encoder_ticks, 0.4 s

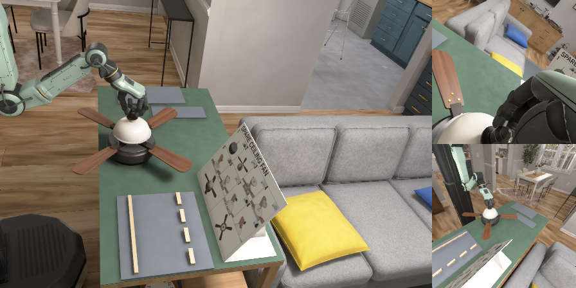R joints 11 -4 132 -4 -92 5, 500 -78 211, 0 0 -100, 95 -31 0, 18, tips 20 37 148, 31 74 150, 8 74 150, -13 48 73. Torso joints 804. Base. Camera 172 -1248 1014, 43 68 -60, 89 -42 16
2174,2007,3548,1999,1005,2109,18,20,37,148,31,74,150,8,74,150,-13,48,73,804,0,0,2048

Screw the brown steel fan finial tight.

2031,2052,3498,1702,881,2516,3,21,53,143,30,66,147,7,66,147,-13,50,68,804,0,0,2048
